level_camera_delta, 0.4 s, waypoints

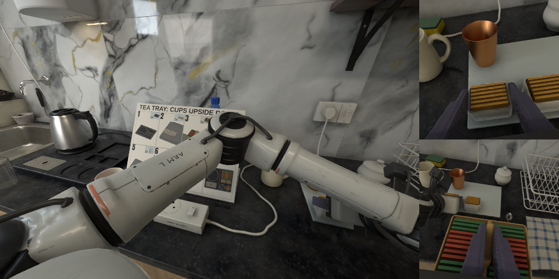R 429 149 32, 21 64 74, 96 0 -27, 12. L 345 359 321, 21 64 74, 96 0 -27, 64. Base. Head 45 26. Camera 404, 0 43 90, 100 0 0

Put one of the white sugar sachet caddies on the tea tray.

R500500500500500500489 L499476500499501500490 B500500500
